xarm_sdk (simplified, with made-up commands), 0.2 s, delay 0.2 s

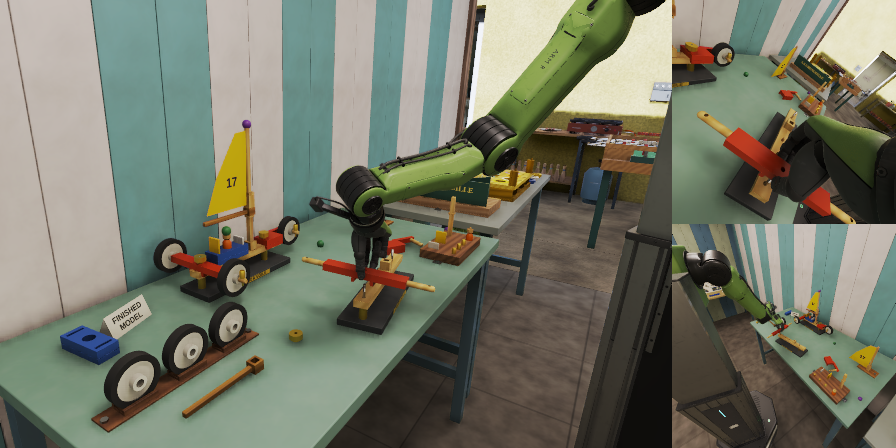R 358 -458 129, -2 -3 -100, -88 -47 3, 22, tips 16 28 124, 23 66 125, 6 65 125, -10 43 55. Base. Camera 950 133 493, -62 -72 -31, -76 64 3
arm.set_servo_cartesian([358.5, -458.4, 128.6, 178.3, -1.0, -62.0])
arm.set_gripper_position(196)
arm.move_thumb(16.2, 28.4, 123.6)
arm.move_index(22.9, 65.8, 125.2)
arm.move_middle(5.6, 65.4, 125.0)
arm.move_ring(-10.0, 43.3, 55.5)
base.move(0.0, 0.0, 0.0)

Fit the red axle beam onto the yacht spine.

arm.set_servo_cartesian([358.6, -455.7, 124.4, 178.3, -1.1, -62.7])
arm.set_gripper_position(64)
arm.move_thumb(17.2, 55.4, 113.6)
arm.move_index(21.4, 51.2, 119.9)
arm.move_middle(5.3, 53.3, 120.5)
arm.move_ring(-10.0, 43.3, 55.4)
base.move(0.1, 0.0, 0.0)
